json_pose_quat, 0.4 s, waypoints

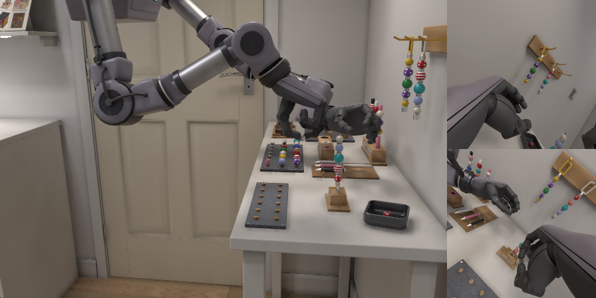R 498 -301 138, 0 -1 -100, 98 18 0, 1, tips 15 34 108, 22 56 110, 5 44 66, -12 41 59, -27 39 54. L 619 -186 142, 0 -98 -19, -95 6 -29, 21, tips 15 -29 125, 22 -65 126, 5 -65 125, -12 -65 122, -32 -65 109. Base. Camera 481 -1140 338, -17 95 -25, 99 17 -2
{"right": {"position": [0.498, -0.301, 0.138], "rotation": [0.002, 0.640, 0.769, -0.002], "gripper": 0.001, "thumb": [0.015, 0.034, 0.108], "index": [0.022, 0.056, 0.110], "middle": [0.005, 0.044, 0.066], "ring": [-0.012, 0.041, 0.059], "little": [-0.027, 0.039, 0.054]}, "left": {"position": [0.619, -0.186, 0.142], "rotation": [0.376, 0.457, -0.623, 0.512], "gripper": 0.021, "thumb": [0.015, -0.029, 0.125], "index": [0.022, -0.065, 0.126], "middle": [0.005, -0.065, 0.125], "ring": [-0.012, -0.065, 0.122], "little": [-0.032, -0.065, 0.109]}, "base": [0.000, 0.000, 0.000]}

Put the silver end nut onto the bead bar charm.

{"right": {"position": [0.550, -0.301, 0.167], "rotation": [0.001, 0.577, 0.817, 0.000], "gripper": 0.000, "thumb": [0.015, 0.037, 0.107], "index": [0.022, 0.053, 0.109], "ring": [-0.011, 0.041, 0.060]}, "left": {"gripper": 0.020, "thumb": [0.015, -0.030, 0.124], "index": [0.022, -0.065, 0.125], "ring": [-0.013, -0.065, 0.122]}}
